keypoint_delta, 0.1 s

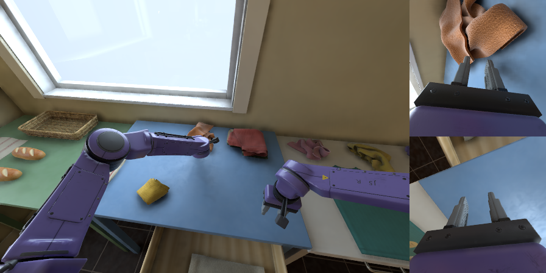R 235 549 226, 0 100 0, -96 0 28, 43. L -48 582 598, -14 65 75, 12 76 -64, 32. Base. Head 9 41. Camera 1452, 0 66 75, 100 0 0

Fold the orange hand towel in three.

L497501516499497502500504497
